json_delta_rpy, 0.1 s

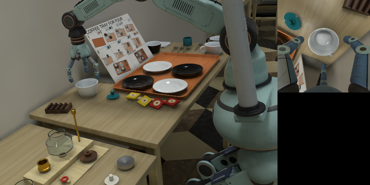R 615 84 860, 1 -2 -100, 100 7 0, 116, tips 0 -66 146, 57 33 147, -57 33 147. Base. Camera -252 1000 1305, 49 -77 -41, -86 -50 -11

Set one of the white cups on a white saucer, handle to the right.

{"arm": {"position": {"x": -1.0, "y": 1.2, "z": -9.0}}}
